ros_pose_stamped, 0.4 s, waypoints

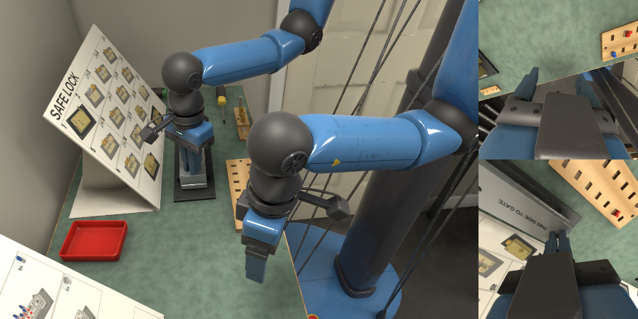R 442 29 75, 0 0 -100, -72 69 0, 8. L 330 286 114, 0 0 -100, -49 -87 0, 75. Base. Camera 419 570 575, -11 -74 -67, -99 13 2
right_pose: {position: {x: 0.4417, y: 0.0289, z: 0.0748}, orientation: {x: -0.392, y: 0.920, z: 0.002, w: 0.000}}
right_gripper: {position: 0.0076}
left_pose: {position: {x: 0.3304, y: 0.2856, z: 0.1139}, orientation: {x: 0.967, y: -0.255, z: 0.002, w: 0.001}}
left_gripper: {position: 0.0753}
base: {forward: 0.0000, left: 0.0000, turn_left: 0.000}

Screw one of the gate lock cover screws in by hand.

right_pose: {position: {x: 0.4420, y: 0.0290, z: 0.0750}, orientation: {x: -0.391, y: 0.920, z: 0.000, w: 0.001}}
right_gripper: {position: 0.0226}
base: {forward: 0.0001, left: 0.0000, turn_left: 0.000}
